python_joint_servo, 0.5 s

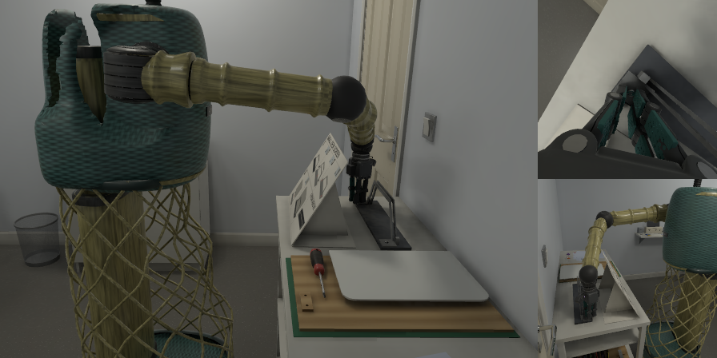R joints 85 -5 68 76 91 68 53, 686 287 31, 0 0 -100, 48 -88 0, 15. Torso joints 773. Base. Camera 514 -1235 568, -10 95 -30, 99 11 1
arm.servo_j([1.489, -0.080, 1.185, 1.325, 1.584, 1.187, 0.919])
arm.gripper.move(0.015)
torso.move(0.773)
base.move(0.000, 0.000, 0.000)

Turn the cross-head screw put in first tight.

arm.servo_j([1.487, -0.070, 1.183, 1.308, 1.587, 1.184, -0.072])
